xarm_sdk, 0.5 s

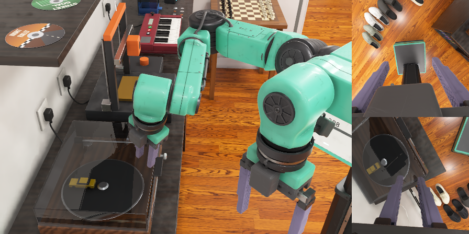R 353 -388 292, -9 -28 -96, -15 95 -26, 26. L 390 -33 429, 0 0 -100, 0 -100 0, 80. Camera 738 153 907, -53 -60 -60, -75 66 0
right.set_servo_cartesian([353.5, -388.1, 292.5, -164.8, -7.5, -172.9])
right.set_gripper_position(274)
left.set_servo_cartesian([389.9, -32.8, 428.7, -179.9, -0.1, 0.2])
left.set_gripper_position(850)

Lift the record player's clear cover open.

right.set_servo_cartesian([329.4, -395.1, 208.6, -148.4, -9.0, -169.6])
left.set_servo_cartesian([389.3, -32.6, 428.8, -180.0, -0.1, 0.2])
